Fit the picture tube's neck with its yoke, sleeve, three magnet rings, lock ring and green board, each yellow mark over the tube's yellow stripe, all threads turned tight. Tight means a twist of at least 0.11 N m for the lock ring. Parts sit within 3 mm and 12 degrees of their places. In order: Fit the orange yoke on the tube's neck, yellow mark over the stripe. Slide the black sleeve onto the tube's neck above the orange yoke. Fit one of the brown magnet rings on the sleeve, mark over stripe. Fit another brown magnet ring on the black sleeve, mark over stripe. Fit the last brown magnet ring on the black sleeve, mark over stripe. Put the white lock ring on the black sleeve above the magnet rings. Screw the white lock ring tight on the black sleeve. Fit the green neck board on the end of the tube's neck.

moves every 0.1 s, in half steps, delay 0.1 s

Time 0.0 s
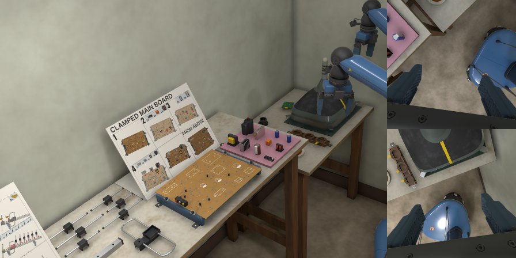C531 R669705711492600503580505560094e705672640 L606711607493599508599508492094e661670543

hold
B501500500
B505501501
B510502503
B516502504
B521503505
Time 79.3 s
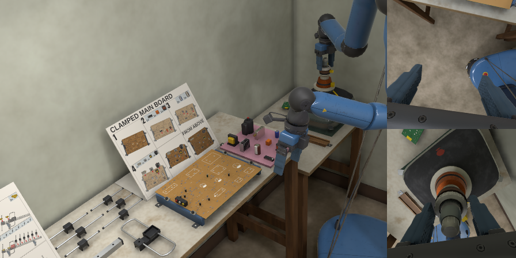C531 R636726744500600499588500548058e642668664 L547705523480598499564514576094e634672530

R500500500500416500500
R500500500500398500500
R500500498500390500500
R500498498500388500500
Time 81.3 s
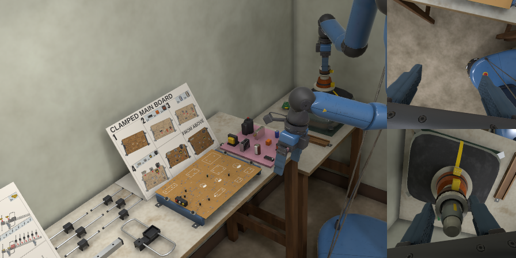C531 R636726743500600500492500400058e642668664 L547705523480598499564514576094e634672530

R500500500500388500500
R500498500500388500500
R502498500500390500500
R502500500500392500500
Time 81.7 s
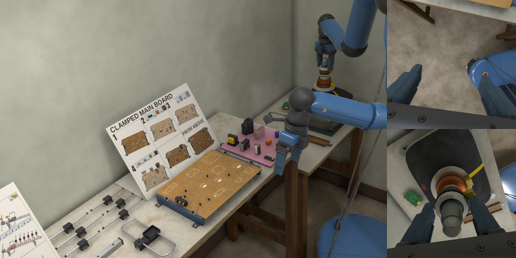C531 R636726744500600500562500421058e642668664 L547705523480598499564514576094e634672530

R500500500500408500500
R500500500500430500500
R500500500500460500500
hold
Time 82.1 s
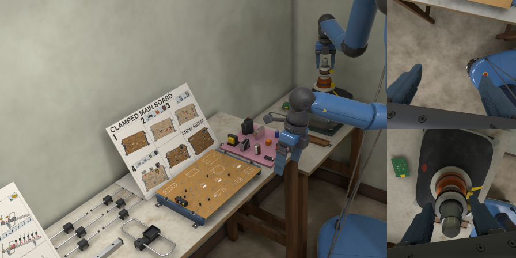C531 R636726744500600500596500474058e642668664 L547705523480598499564514576094e634672530

R500498500500498500500
hold
R500500500500500500482
hold
hold
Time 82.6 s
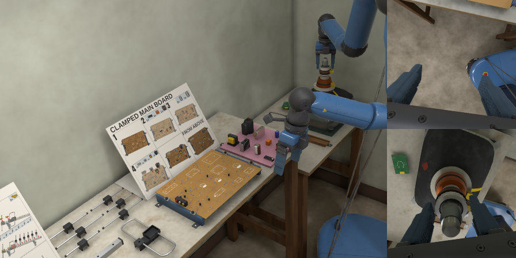C531 R636726744500600500597500475058e642668664 L547705523480598499564514576094e634672530

hold
hold
R500504500
R500508500500504500500
R500508500500526500500
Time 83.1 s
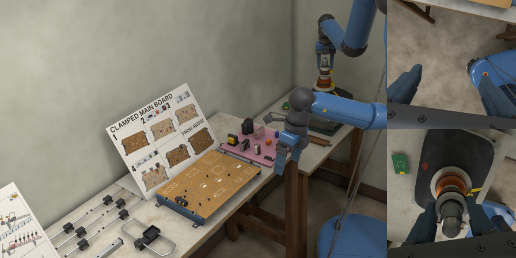C531 R636726744500600500597500474049e642668664 L547705523480598499564514576094e634672530

R500508500500550500500
R500508500500576500500
R500508500500596500500
R500508500500604500500
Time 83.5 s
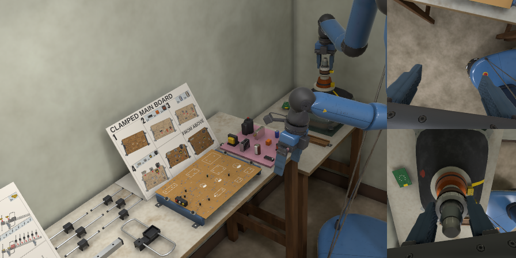C531 R636726743500600500582500443049e642668664 L547705523480598499564514576094e634672530

R500508500500604500500
R500508500502604498500
R500508500500606498500
R500510500500606500500
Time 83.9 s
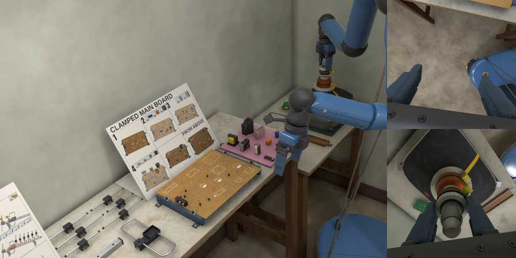C531 R636726743500600500508500400049e642668664 L547705523480598499564514576094e634672530

R500510500500606500500
R500510500500606500500
R500508500500606498500
R500508502500606498500
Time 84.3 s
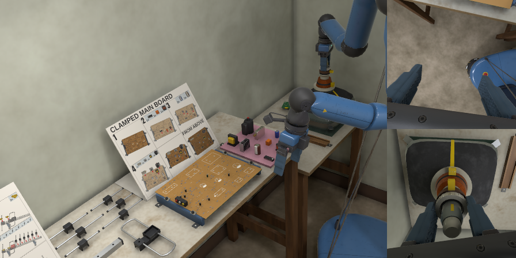C531 R636726743500600499434499425049e642668664 L547705523480598499564514576094e634672530

R500510502500606500500
R502510500502606498500
R502510502502606498500
R502510502500604500500
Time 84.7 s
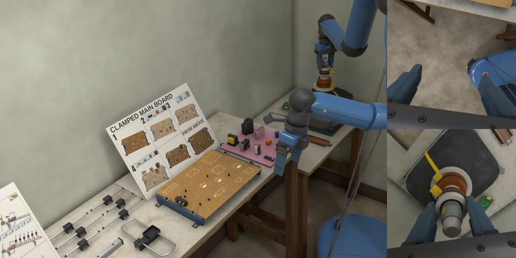C531 R636727743500600500400500495049e642668664 L547705523480598499564514576094e634672530

R502510502500604500500
R502510500500606498500
R502508500500606498500
R502508500500606500500
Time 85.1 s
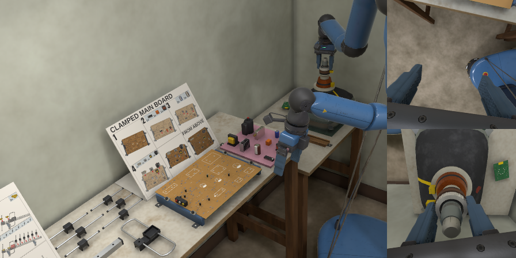C531 R636727743500600500420500560049e642668664 L547705523480598499564514576094e634672530

R502508500500606500500
R502510500500606500500
R502510500500606500500
R502510500500606500500
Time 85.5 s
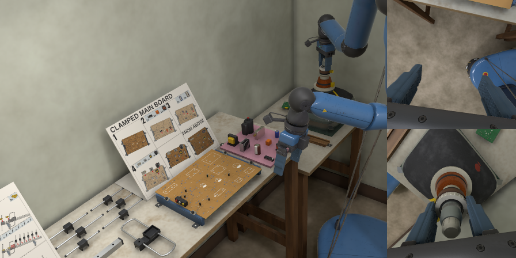C531 R636727744500600500497500600049e642668664 L547705523480598499564514576094e634672530

R502510500498604500500
R502510500500606500500
R502508500500602500500
R502508498500586500500
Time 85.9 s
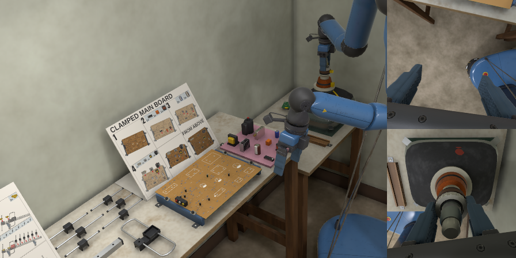C531 R636727744500600500562500578049e642668664 L547705523480598499564514576094e634672530

R502508498500564500500
R502504498500536500500
R502500498500512500510
R502500498498502500509
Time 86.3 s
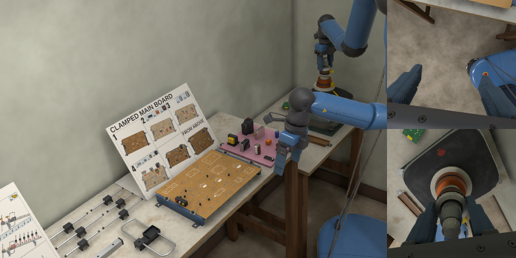C531 R636727744500600500591500541049e642668664 L547705523480598499564514576094e634672530

hold
hold
R500498500
hold
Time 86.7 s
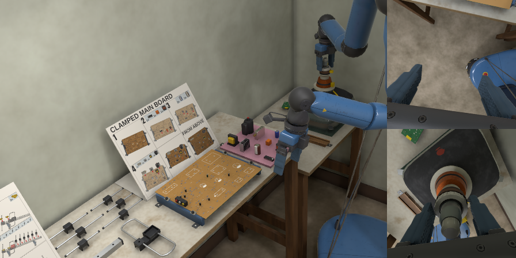C531 R636727743500600499592500540059e642668664 L547705523480598499564514576094e634672530

hold
hold
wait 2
R500500500500472500500
R500500500500440500500
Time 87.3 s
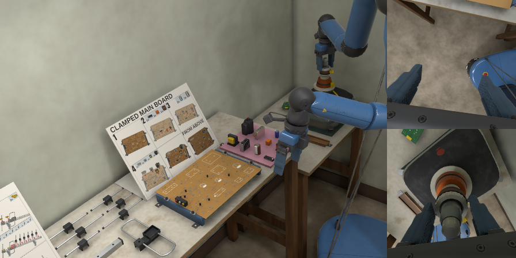C531 R636727743500600499590500543058e642668664 L547705523480598499564514576094e634672530

R500500500500416500500
R500500500500398500500
R500500500500390502500
R500498500500390502500
